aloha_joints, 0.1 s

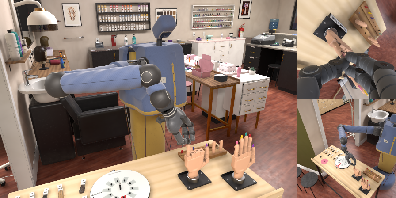R joints 103 63 -91 110 -71 29 25, 714 -275 246, 2 54 -84, -52 72 46, 0, tips 0 -6 176, 15 7 177, -15 7 177. Torso joints 667. Base. Camera 1357 -831 767, -81 45 -36, 50 87 -2
[1.801, 1.096, -1.583, 1.911, -1.238, 0.512, 0.429, 0.00, 0.000, -0.006, 0.176, 0.015, 0.007, 0.177, -0.015, 0.007, 0.177, 0.667, 0.000, 0.000, 0.000]

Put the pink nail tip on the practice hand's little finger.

[1.852, 1.053, -1.640, 1.900, -1.280, 0.506, 0.425, 0.00, 0.000, 0.001, 0.173, 0.015, 0.001, 0.175, -0.015, 0.004, 0.176, 0.668, 0.000, 0.000, 0.000]
